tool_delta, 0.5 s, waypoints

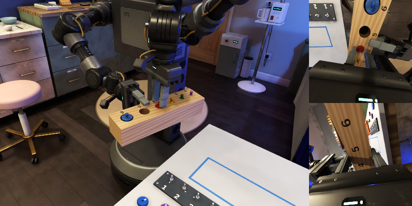R -16 372 575, 55 4 -83, 3 100 7, 61. L 25 320 563, -2 100 4, -57 -5 82, 26. Camera 482, 2 51 86, 100 -3 0

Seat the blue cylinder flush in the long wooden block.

R499498499502500501489 L580502497500500500500
